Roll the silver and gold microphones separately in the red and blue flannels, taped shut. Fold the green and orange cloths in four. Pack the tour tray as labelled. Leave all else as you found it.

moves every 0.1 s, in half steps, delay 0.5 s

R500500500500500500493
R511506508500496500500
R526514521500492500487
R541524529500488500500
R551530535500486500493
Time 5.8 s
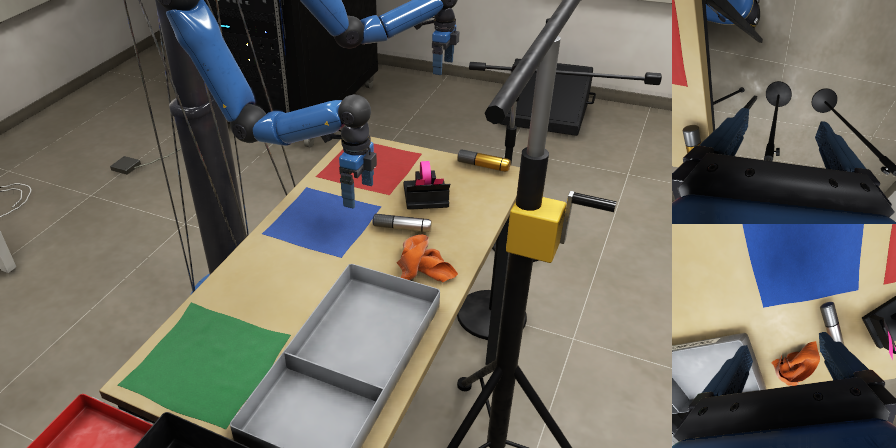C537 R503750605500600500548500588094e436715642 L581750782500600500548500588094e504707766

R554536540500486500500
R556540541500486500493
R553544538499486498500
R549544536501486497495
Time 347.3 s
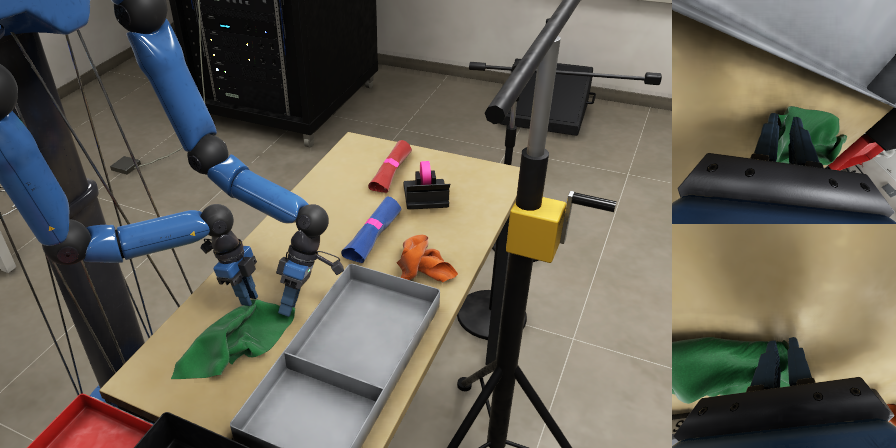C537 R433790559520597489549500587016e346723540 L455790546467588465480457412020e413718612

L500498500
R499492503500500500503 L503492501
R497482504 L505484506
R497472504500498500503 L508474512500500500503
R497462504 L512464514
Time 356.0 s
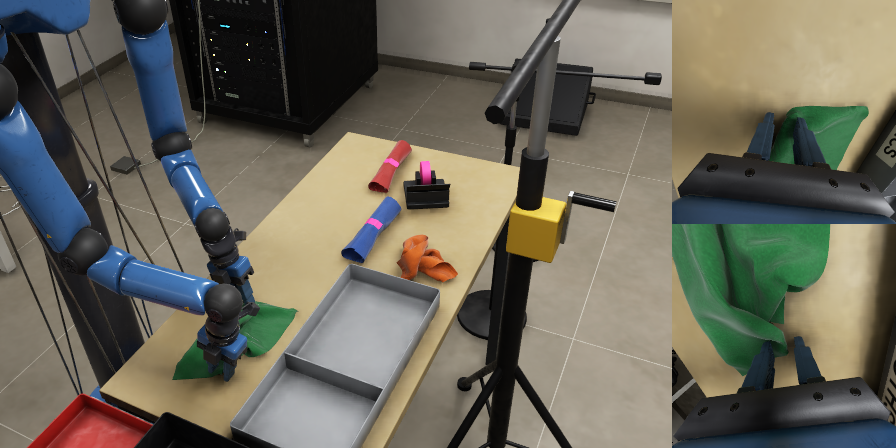C537 R421792505482598510586521453030e359720528 L429792558518598491586480453030e386723635

R495500503 L504500496
R495500503500500500493 L504500498500500500493
R495500503500500500493 L504500498500500500493
R495502503500500500495 L505502497
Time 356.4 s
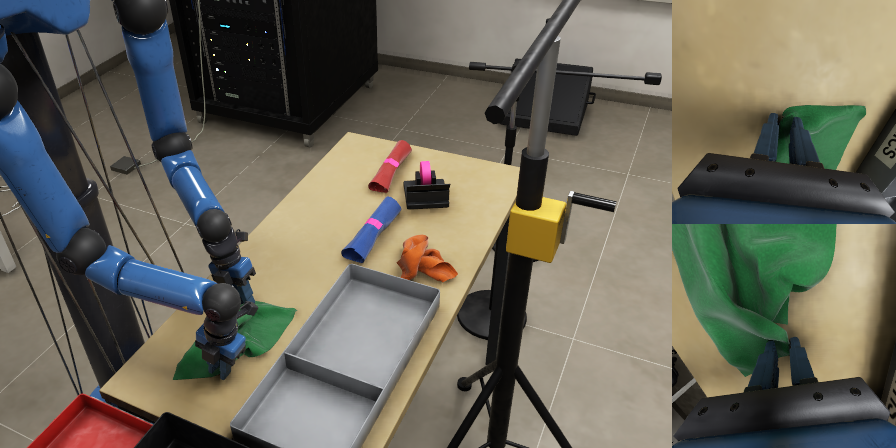C537 R420792506482598510586521453020e358720528 L430792557518598491586480453020e386723634

R493502504 L507504496
R493502504 L507504496
R495504503 L505504497
hold
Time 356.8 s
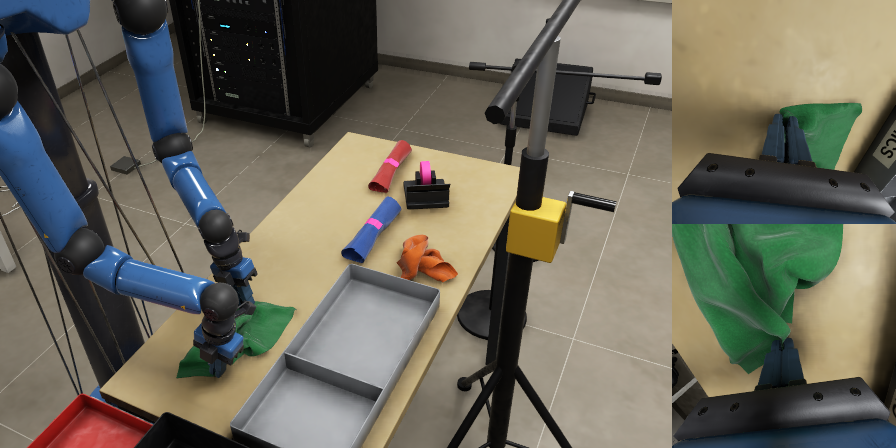C537 R419792506482598510586521453005e356721528 L431792556518598491586479453008e386723633

hold
hold
R498502501
hold
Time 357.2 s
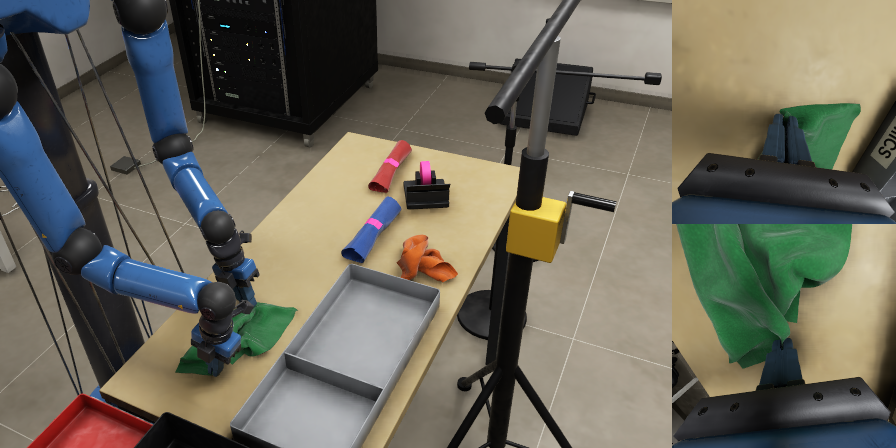C537 R418792507482598510586521453003e355721529 L433792556518598491586479453007e387723632

hold
R498496501499500498500 L500496500500500504500
R498490501497500495500 L500488500504500507500
R498482501494500492500 L499482503504500507500
R498474501493500490500 L499476503504502507495
R494468501495500489500 L500468504504500507500
R490462498494500487500 L504460503504500507500
R487456496493500486500 L506456504503500505500
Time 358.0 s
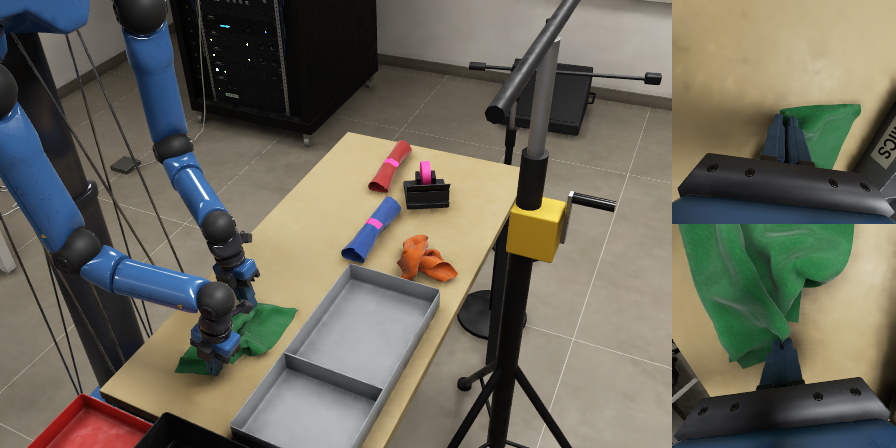C537 R417792507482598510586520453003e354721529 L433792556517598491586481453007e387723632

R486452494492500484500 L508452503502500504500
R487458496491500487500 L508458503504500503500
R487468497494500492500 L508468503
R495482498497500495500 L504482503501500502500
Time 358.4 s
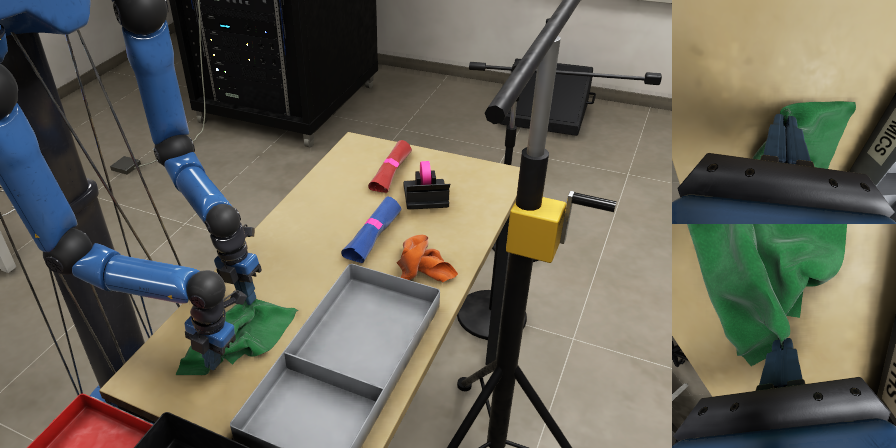C537 R417787507489599506587512452003e348722532 L433787556512599494587487452003e388723630

L500494500
hold
hold
hold
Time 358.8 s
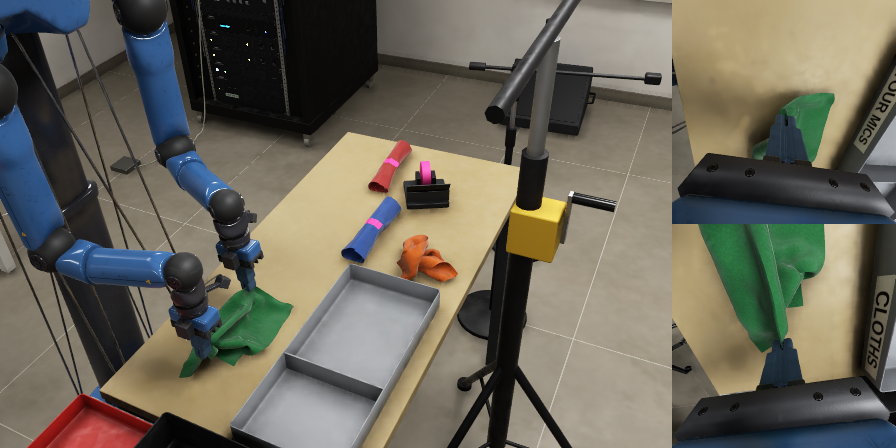C537 R414778506500600500588500452003e339723535 L434778557509600495587490452002e389723628

R498484505498500496500 L504484504499500498500
R497466508496500493500 L507466510498500496500
R497454513496500493500 L510454515498500496500
R501450515496500491500 L513450518498500496500
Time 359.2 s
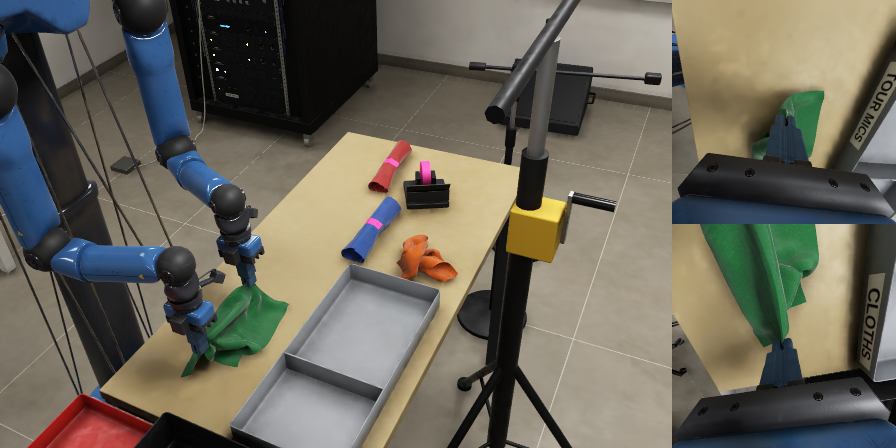C537 R413775506503600498588496452003e337723536 L435774557507600496587491452002e390723628

R502452517496500491500 L517452521497500495500
R503456519496500493500 L517456521
R506462521497500495500 L517462525498500496500
R510468524 L519468529
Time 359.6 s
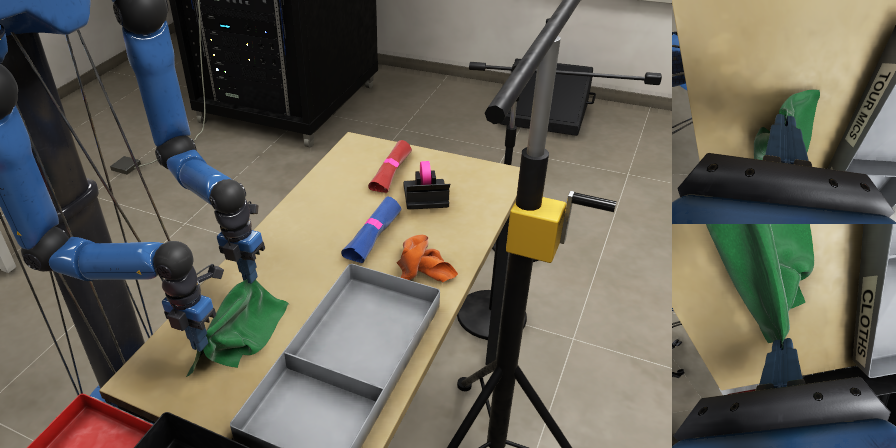C537 R413771507506600497588494452003e335723537 L436771558509600495587490452002e389723628

R514470529499500498500 L522472534501500497500
R517472534498500496500 L522472536501500497500
R518476536 L522474536498500496500
R517480534 L521478537
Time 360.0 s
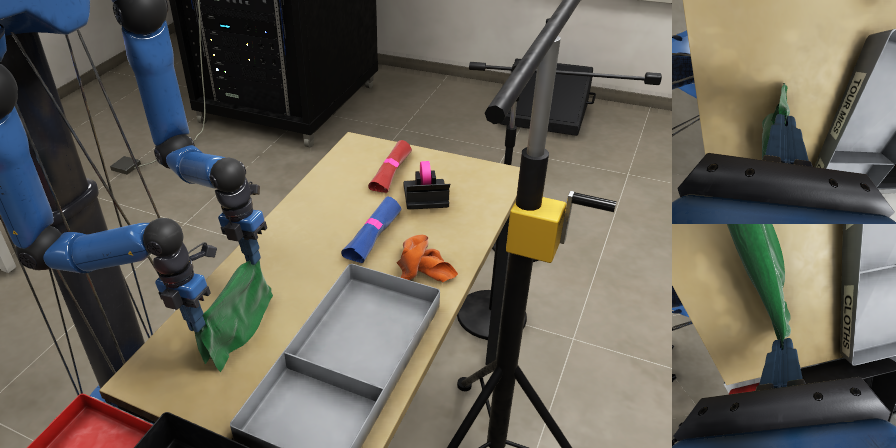C537 R413760511512599494587486453003e333723538 L439760562512599493587487452002e389723629

R514482529499500498500 L517484529
R509488522 L513490522
R505494511 L506494513501498497500
R501498502 L502498504
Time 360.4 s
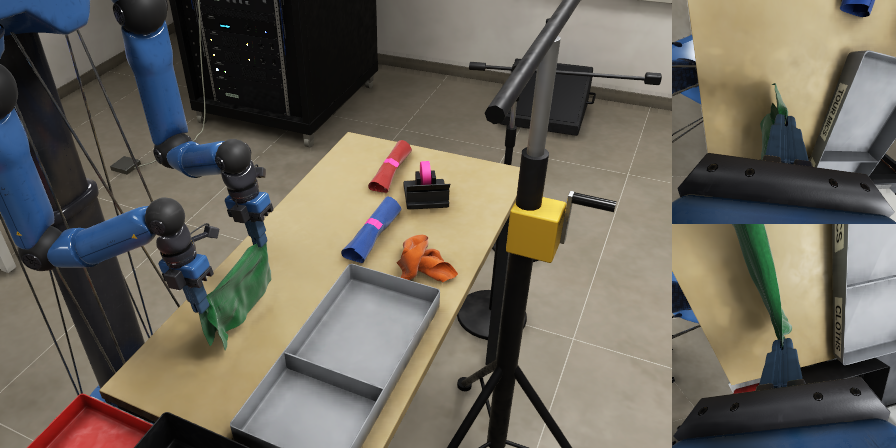C537 R416754517514599492587484453003e334723537 L444753569514599492586484452002e388723631

hold
hold
hold
hold
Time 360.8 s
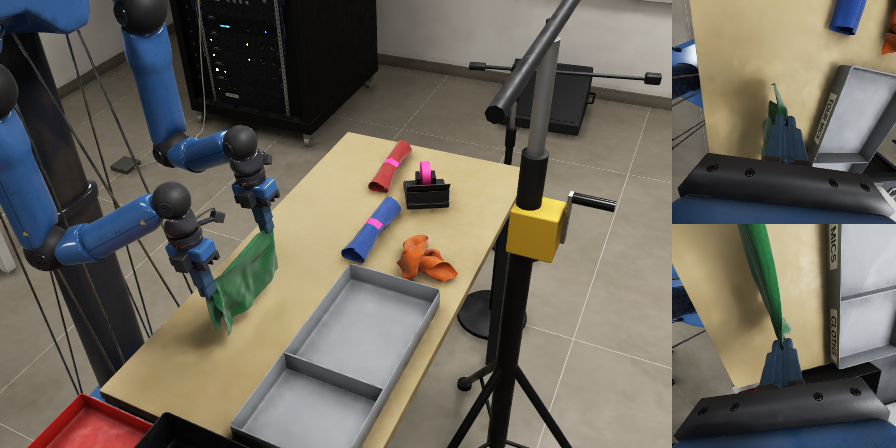C537 R419750524515598492587483453003e337723536 L448750576515599492586483452002e387723632

hold
hold
hold
hold
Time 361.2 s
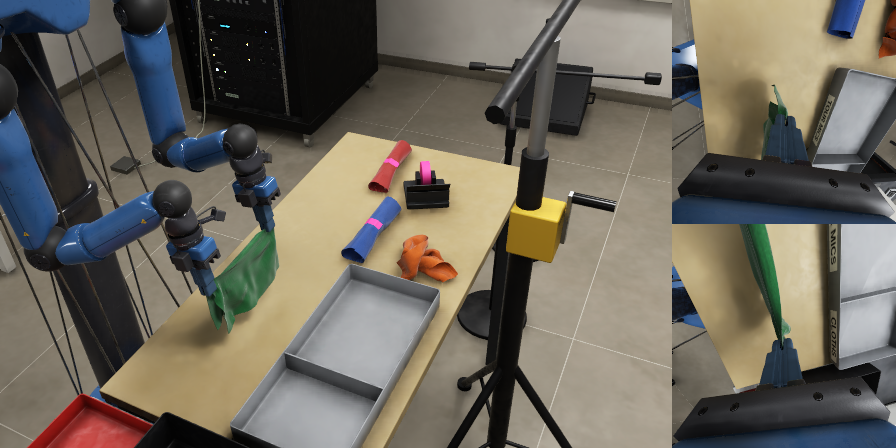C537 R419750524515598492586483453003e337723536 L448750576516598492586482453002e386723632

hold
hold
hold
hold
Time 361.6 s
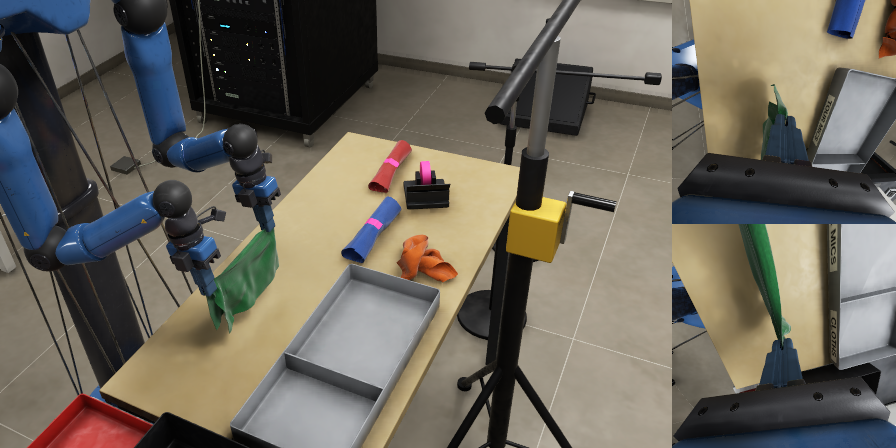C537 R419750524515598492586483453003e337723536 L448750576516598492586482453002e386723632

R479504511 L479502513
R458506523499502498500 L456506524
R444510531 L444510531499502498500
R441512530499500498500 L445512532
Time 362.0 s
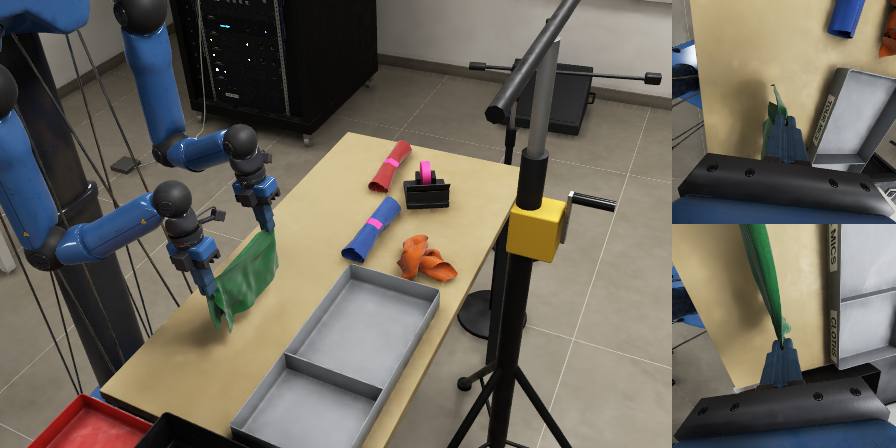C537 R419750524515598492586483453003e337723536 L448750576516598492586482453002e386723632

R454514523 L454514525499500498500
R472514516 L471516517
R495518503 L496518504
R514518493501500502500 L516518492502500504500
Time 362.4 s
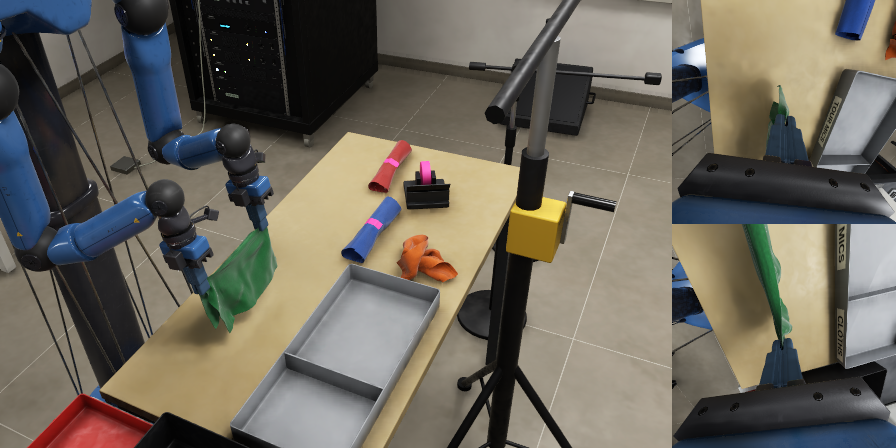C537 R415751526516598491586482452003e332723537 L444750579515598492586483453002e382723636

R528520484503500505500 L529518483503500505500
R537520479504500507500 L535520480505500506500
R538520478504500509500 L539522480506500508500
R537522479504500509500 L539522480504500509500
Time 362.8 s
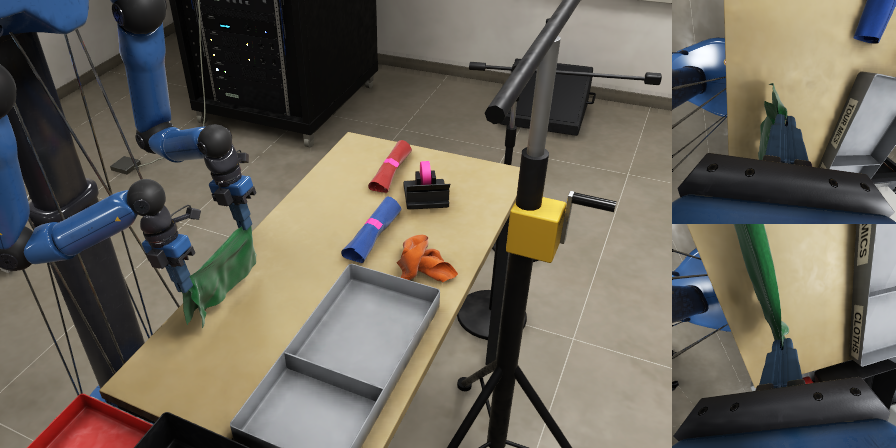C537 R405754532517598491586481453003e320722536 L433754585517598491586481452002e374721646

R535526480504500509500 L536526482504500509500
R533530481505500511500 L531530482505500511500
R531534482506500513500 L531534482508500512500
R531536482507500514500 L532536484509500513500
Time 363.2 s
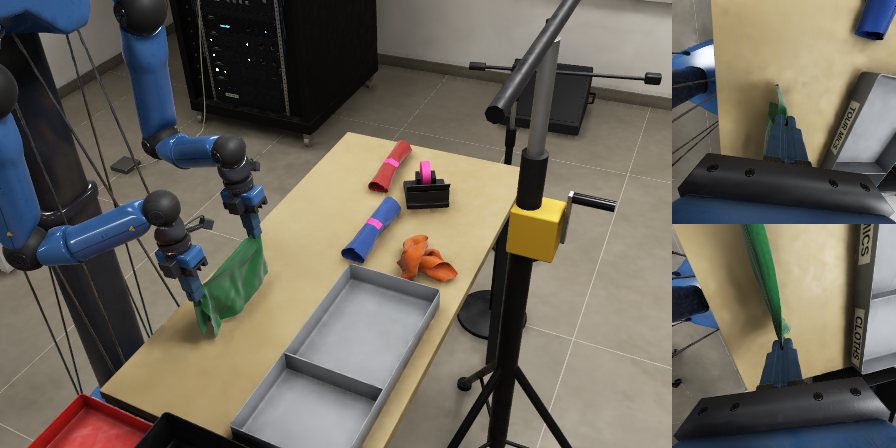C537 R410758529513599493587485452003e326723537 L439758581513599493586485452002e378722641

R531536482508500516500 L532536484508500516500
R529536483510500515500 L530536485508500516500
R529536483510500515500 L529536483510500515500
R528536484508500516500 L528536484510500515500
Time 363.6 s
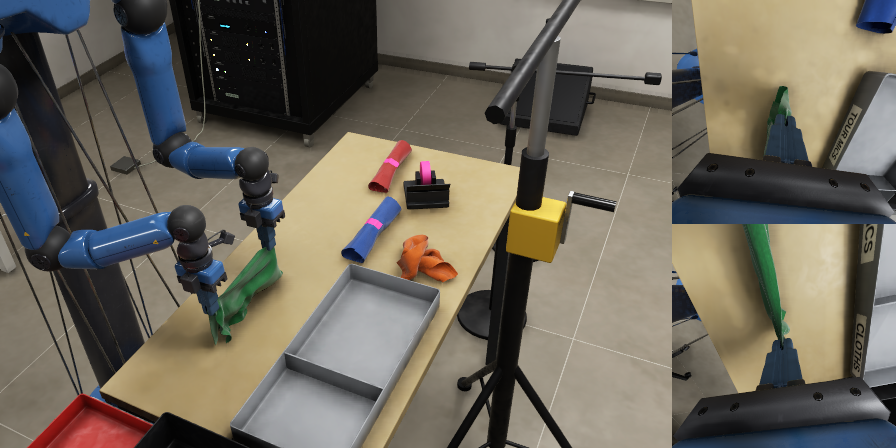C537 R419765524504600498588496452003e338723536 L448765576504600498587496451002e387723632

R528534484509500518500 L529534486511500517500
R526534485509500518500 L527534487509500518500
R525532487508500516500 L525532487509500518500
R523530488510500515500 L523530488510500515500
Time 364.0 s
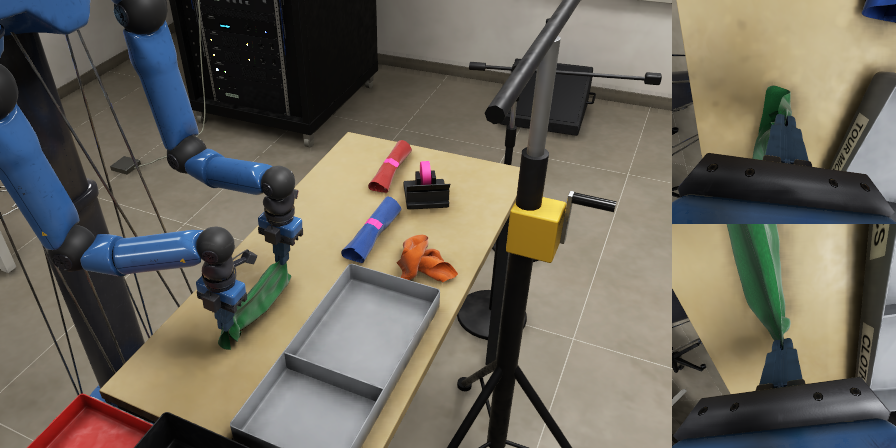C537 R426774520491600505587510452003e351722534 L455773573492600505587510451002e397722623

R521526487509500513500 L521526487509500513500
R519524488506500513500 L517524489506500513500
R515524490506500513500 L518524491506500513500
R513520491506500513500 L517522494507500510500
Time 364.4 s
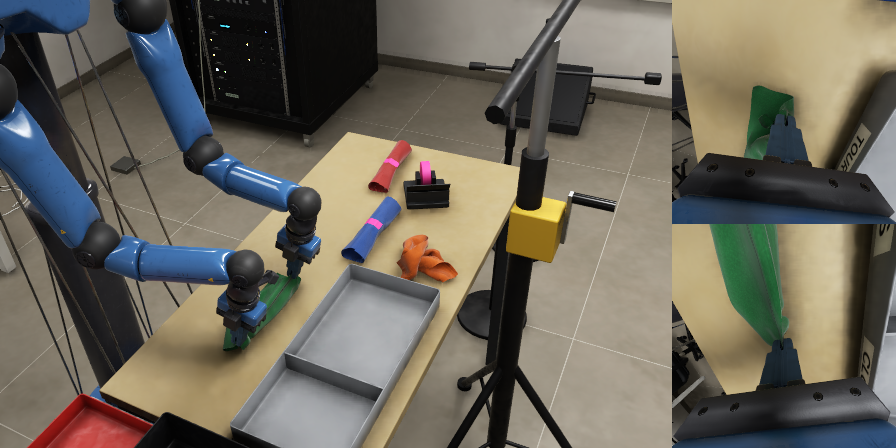C537 R431781517479597511585523453003e366718529 L460780570480597511585523453002e410719613

R513516494504500509500 L513516494506500508500
R509512496503500505500 L507512496504500507500
R501506497502500504500
hold
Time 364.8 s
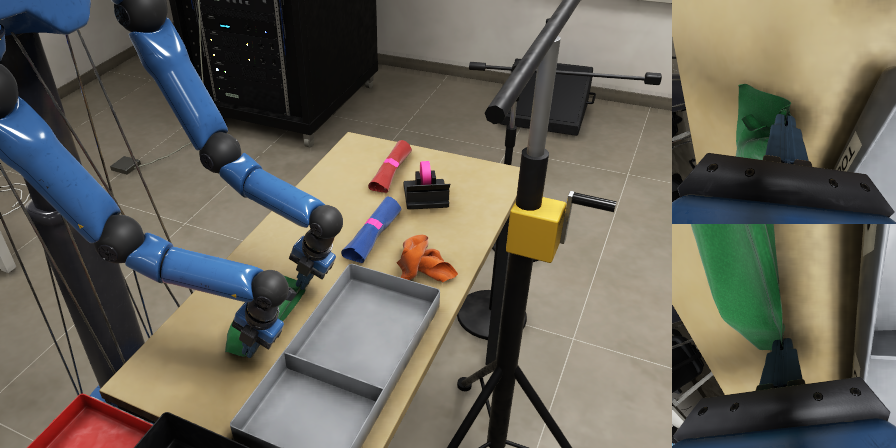C537 R437788514467593518581537455003e380711525 L465788567468593518581537455002e422712604

hold
hold
hold
R502500499500500500510 L500504500500500500510
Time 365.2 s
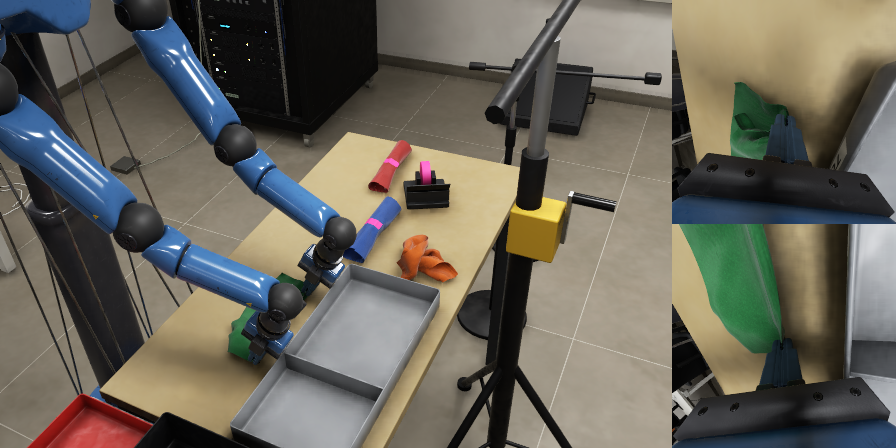C537 R439791513462590521579543457003e393701520 L468791565462590522578544456003e433703597

R502500499500500500506 L500502500500500500506
hold
hold
hold
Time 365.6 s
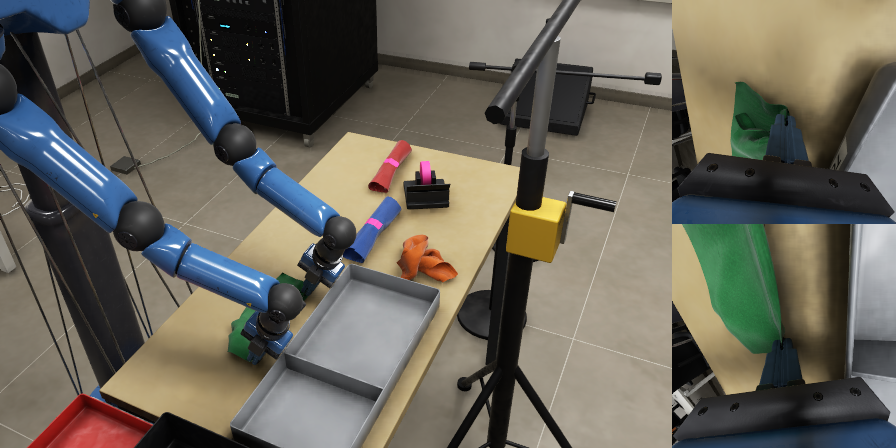C537 R439791513462590521579544457003e394701520 L468791565462590521578544456002e433703596

hold
R498498501500500500508 L498498501500500500508
hold
R500498500500500500515 L500498500500500500515
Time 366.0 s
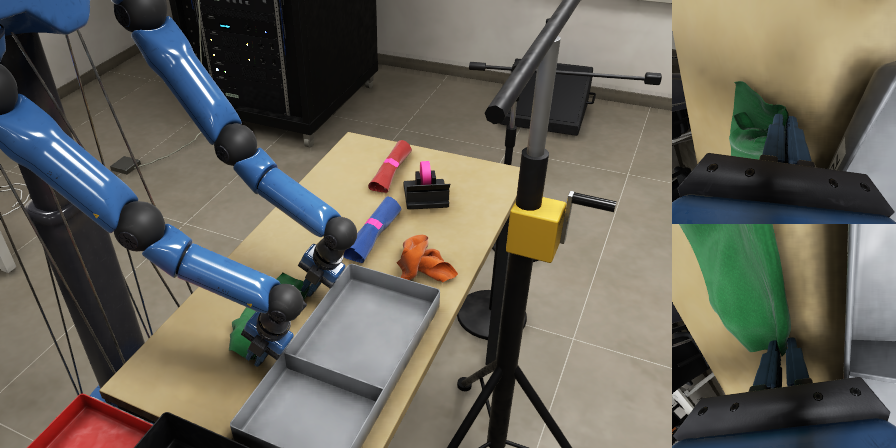C537 R439791513462590521579544457013e394700520 L468791565462590521578544456007e433703596

R501496502 L500496500
R501492502500500500516 L500494500500500500511
R500488500499500498500 L500488500498500496500
R500482500497500495500 L500482500497500495500
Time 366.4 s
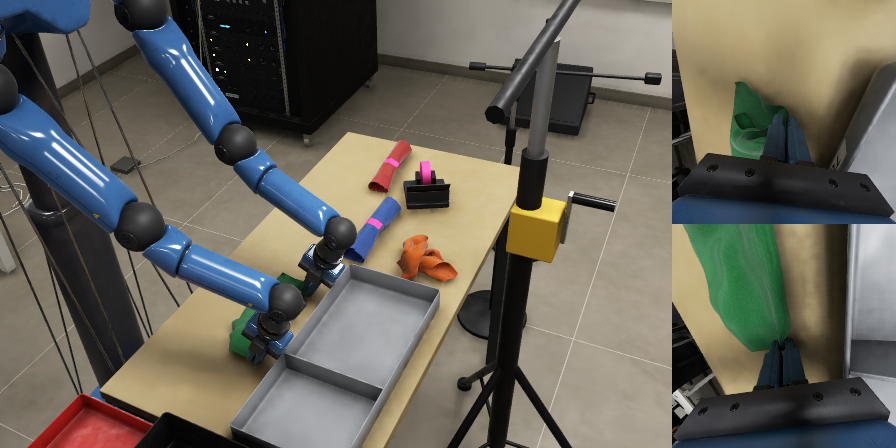C537 R439791513462590521579544457007e394701520 L468791565462590521578544456007e433703596

R498474501496500491500 L498474501496500491500
R500466500495500489503 L500464500495500489503
R500462500492500488500 L500462500494500487500
R500462500491500487500 L500462500494500487500
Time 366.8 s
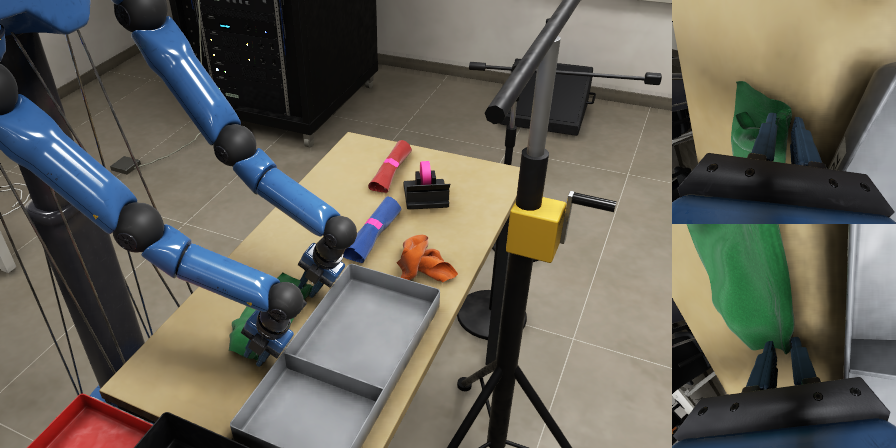C537 R439790513462590521579544457023e393701520 L468790565462590521579544456023e433703597

R498464501494500487500 L501464506494500487500
R497464504494500487504 L503464514491500487504
R496462509491500487500 L503462523491500487500
R494460514491500487500 L505460531493500486500
